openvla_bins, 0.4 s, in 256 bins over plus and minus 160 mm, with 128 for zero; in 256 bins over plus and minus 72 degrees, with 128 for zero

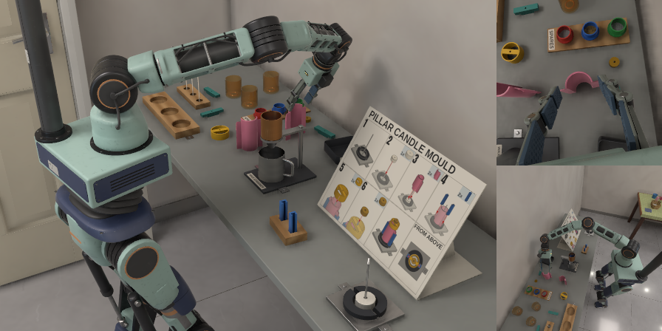R 159 -198 2105, -29 53 80, 79 -34 51, 66. Base. Camera 1078, -2 -85 -53

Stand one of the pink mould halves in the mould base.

124 135 138 128 128 128 121 128 128 128
